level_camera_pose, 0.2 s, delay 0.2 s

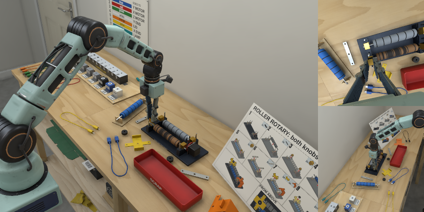R -16 798 1106, 0 100 0, 65 0 -76, 17. Base. Camera 888, 1 56 83, 100 -2 0
R496699526500600500565500424017 B500500500

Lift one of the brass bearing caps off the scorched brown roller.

R489692527500600500565500424000
